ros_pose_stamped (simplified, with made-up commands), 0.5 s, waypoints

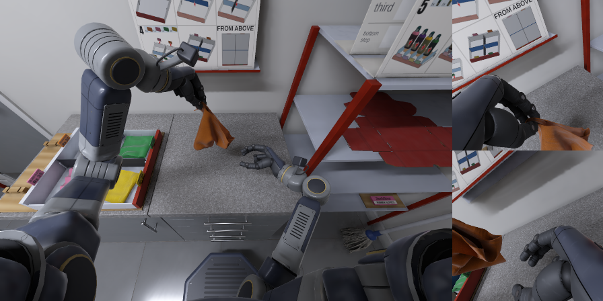R 443 -64 162, 16 94 -31, 99 -17 -1, 34, tips 15 23 124, 24 71 125, 6 72 125, -10 40 66, -21 39 59. L 494 74 352, 9 -32 -94, -98 12 -14, 0, tips 15 -41 124, 24 -52 126, 6 -51 124, -10 -43 56, -22 -42 51. Base. Head 0 52. Camera 108 1 635, 61 0 -79, 0 -100 0
right_pose: {position: {x: 0.4434, y: -0.0635, z: 0.1624}, orientation: {x: -0.620, y: -0.521, z: -0.447, w: 0.380}}
right_gripper: {position: 0.0338}
right_thumb: {thumb_x: 0.0153, thumb_y: 0.0226, thumb_z: 0.1245}
right_index: {index_x: 0.0236, index_y: 0.0711, index_z: 0.1253}
right_middle: {middle_x: 0.0062, middle_y: 0.0717, middle_z: 0.1250}
right_ring: {ring_x: -0.0099, ring_y: 0.0401, ring_z: 0.0659}
right_little: {little_x: -0.0211, little_y: 0.0393, little_z: 0.0595}
left_pose: {position: {x: 0.4944, y: 0.0738, z: 0.3517}, orientation: {x: 0.647, y: -0.743, z: 0.155, w: 0.071}}
left_gripper: {position: 0.0000}
left_thumb: {thumb_x: 0.0154, thumb_y: -0.0413, thumb_z: 0.1241}
left_index: {index_x: 0.0244, index_y: -0.0521, index_z: 0.1255}
left_middle: {middle_x: 0.0061, middle_y: -0.0514, middle_z: 0.1244}
left_ring: {ring_x: -0.0104, ring_y: -0.0428, ring_z: 0.0561}
left_little: {little_x: -0.0219, little_y: -0.0420, little_z: 0.0510}
base: {forward: 0.0000, left: 0.0000, turn_left: 0.000}
head: {pan: 0.000, tilt: 0.908}

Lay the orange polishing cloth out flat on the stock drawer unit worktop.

right_pose: {position: {x: 0.4478, y: -0.0527, z: 0.2079}, orientation: {x: -0.624, y: -0.516, z: -0.453, w: 0.373}}
right_gripper: {position: 0.0287}
right_thumb: {thumb_x: 0.0147, thumb_y: 0.0244, thumb_z: 0.1244}
right_index: {index_x: 0.0236, index_y: 0.0685, index_z: 0.1253}
right_middle: {middle_x: 0.0062, middle_y: 0.0700, middle_z: 0.1250}
right_ring: {ring_x: -0.0099, ring_y: 0.0396, ring_z: 0.0660}
right_little: {little_x: -0.0212, little_y: 0.0392, little_z: 0.0588}
left_pose: {position: {x: 0.4943, y: 0.0736, z: 0.3519}, orientation: {x: 0.647, y: -0.744, z: 0.155, w: 0.071}}
left_thumb: {thumb_x: 0.0153, thumb_y: -0.0485, thumb_z: 0.1211}
left_index: {index_x: 0.0224, index_y: -0.0481, index_z: 0.1235}
left_middle: {middle_x: 0.0061, middle_y: -0.0494, middle_z: 0.1234}
left_ring: {ring_x: -0.0101, ring_y: -0.0426, ring_z: 0.0562}
left_little: {little_x: -0.0213, little_y: -0.0412, little_z: 0.0512}
base: {forward: 0.0000, left: 0.0002, turn_left: 0.000}
